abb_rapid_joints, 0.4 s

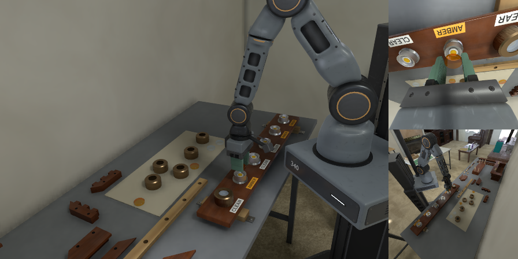R joints 39 28 138 0 14 13, 288 -186 905, 0 0 -100, 79 62 0, 35. Torso joints 587. Base. Camera 705 584 1474, -29 -85 -45, -93 36 -6
MoveAbsJ [39.2,27.9,138.2,-0.3,13.7,13.0], vmax, fine, tool0;
g_MoveTo 34.7;
Set_torso [586.8];
Set_base [0.0,0.0,0.0];

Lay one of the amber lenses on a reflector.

MoveAbsJ [39.2,30.4,137.5,1.0,12.3,11.2], vmax, fine, tool0;
g_MoveTo 31.6;
Set_base [-0.1,0.0,0.0];
